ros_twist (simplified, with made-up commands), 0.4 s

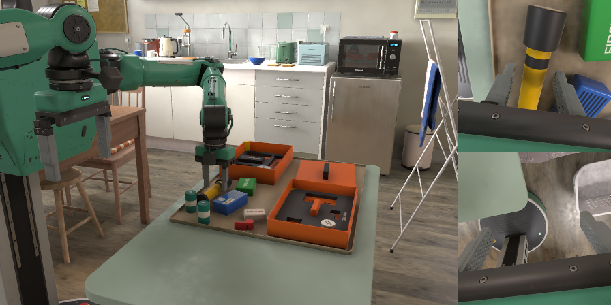R 431 -255 291, 0 0 -100, 0 -100 0, 110. L 430 281 40, 0 0 -100, 100 -5 0, 49. Base. Camera 895 -741 510, -36 88 -31, 93 38 0

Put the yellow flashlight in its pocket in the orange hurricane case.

right_twist: {linear: {x: 0.000, y: 0.000, z: 0.000}, angular: {x: 0.00, y: 0.00, z: 0.00}}
right_gripper: {position: 0.110}
left_twist: {linear: {x: -0.001, y: 0.001, z: -0.019}, angular: {x: 0.00, y: 0.00, z: 0.00}}
left_gripper: {position: 0.049}
cmd_vel: {linear: {x: 0.000, y: 0.000}, angular: {z: 0.000}}
